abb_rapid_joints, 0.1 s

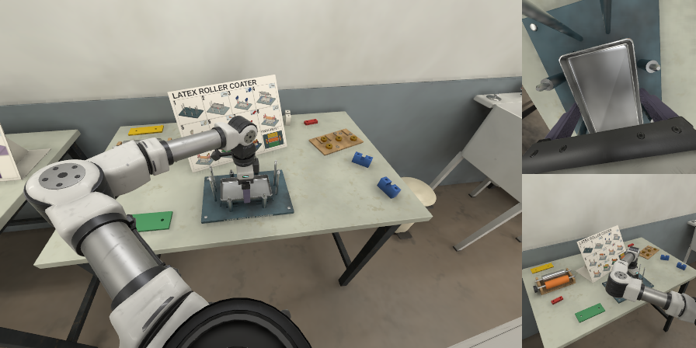R joints -41 99 97 107 83 81 33, 716 -96 44, 0 1 -100, 99 -14 0, 100. Torso joints 606. Base. Head -15 45. Camera 249 -22 579, 68 -19 -71, -27 -96 0
MoveAbsJ [-41.3,99.4,96.8,106.8,83.0,81.4,33.5], vmax, fine, tool0;
g_MoveTo 99.6;
Set_torso [605.6];
Set_base [0.0,0.0,0.0];
Set_head [-15.4,45.2];

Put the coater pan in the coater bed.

MoveAbsJ [-41.2,98.5,97.9,106.9,84.2,80.4,33.3], vmax, fine, tool0;
g_MoveTo 93.8;
